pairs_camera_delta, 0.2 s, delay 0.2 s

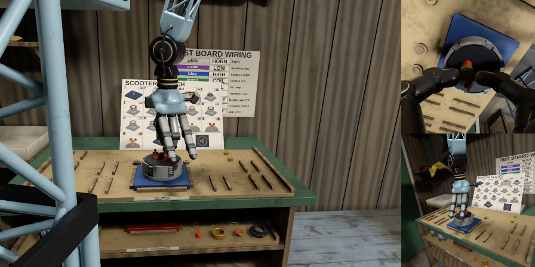R -104 36 898, -5 95 31, 45 30 -84, 20, tips 0 -23 158, 30 124 158, 0 20 160, -30 123 158. Camera 405, 4 -96 -28

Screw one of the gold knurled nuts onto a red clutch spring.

position x=+0 y=+0 z=+1 rotation rx=+1.8 ry=-38.6 rz=-10.6 grip=+1 thumb thumb_x=+0 thumb_y=+0 thumb_z=+0 index index_x=+0 index_y=+2 index_z=-2 middle middle_x=+0 middle_y=+0 middle_z=+0 ring ring_x=+0 ring_y=+1 ring_z=-1
